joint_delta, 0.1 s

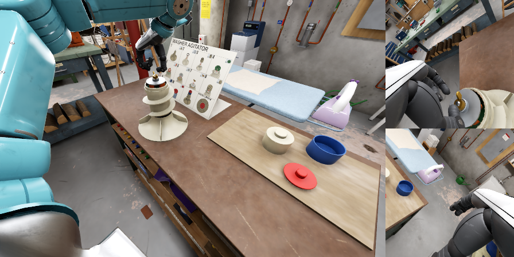R joints 153 65 -76 97 100 -115 35, 397 -368 421, 0 0 -100, 100 0 0, 96, tips 15 -12 123, 21 106 124, 4 106 125. L joints 144 44 -125 80 89 -116 126, 528 432 236, 0 0 -100, 27 -96 0, 13, tips 17 -27 106, 17 -66 108, 6 -44 74. Torso joints 207. Base. Head 33 42. Camera 182 46 427, 62 41 -67, 55 -84 0

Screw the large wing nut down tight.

R500500500500500500500500 L497503501506498504503501t500500500i500500500m500500500 B500500500 E499500
